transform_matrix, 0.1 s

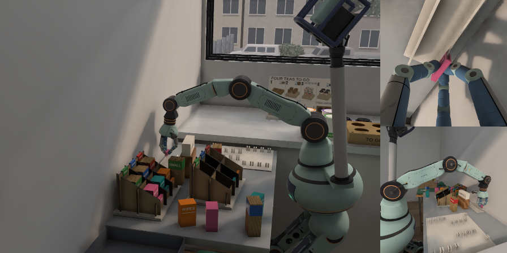R 657 -133 59, 11 -2 -99, 98 -17 12, 3, tips 0 -15 146, 3 4 145, -7 4 144. Base. Camera 451 1712 750, 4 -96 -29, -100 -5 1
matrix: 0.168 0.979 0.114 0.657 0.986 -0.167 -0.023 -0.133 -0.003 0.117 -0.993 0.059; gripper: 0.003; thumb: 0.000 -0.015 0.146; index: 0.003 0.004 0.145; middle: -0.007 0.004 0.144
base: 0.000 0.000 0.000

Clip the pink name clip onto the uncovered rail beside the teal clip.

matrix: 0.029 0.994 0.108 0.657 0.999 -0.027 -0.024 -0.133 -0.021 0.108 -0.994 0.113; gripper: 0.016; thumb: 0.000 0.007 0.133; index: -0.020 -0.012 0.123; middle: 0.017 -0.009 0.125
